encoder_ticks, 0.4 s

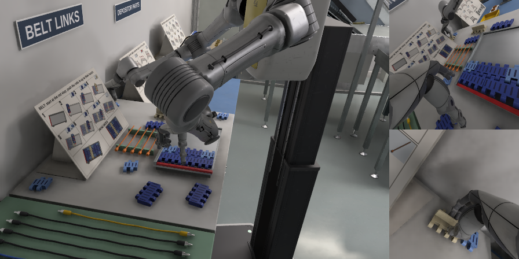R joints 22 46 -42 80 21 -45 53, 662 -428 38, 0 0 -100, 98 -18 0, 23, tips 15 32 134, 25 70 135, 7 71 135, -11 44 70. L joints 64 51 -126 130 -17 -49 95, 370 94 116, 0 1 -100, -63 78 0, 104, tips 9 10 133, 26 -112 135, 6 -113 136, -11 -44 71. Torso joints 941. Base. Camera 429 1035 729, -12 -87 -48, -99 10 6
2296,2575,1568,2958,2291,1532,2655,23,15,32,134,25,70,135,7,71,135,-11,44,70,2779,2629,610,3523,1856,1491,3132,104,9,10,133,26,-112,135,6,-113,136,-11,-44,71,941,0,0,2048

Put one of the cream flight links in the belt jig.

2296,2576,1568,2958,2291,1533,2656,13,15,35,134,26,65,136,7,63,135,-11,44,71,2779,2629,610,3523,1856,1491,3132,103,9,10,133,26,-112,135,6,-113,136,-11,-44,71,941,0,0,2048
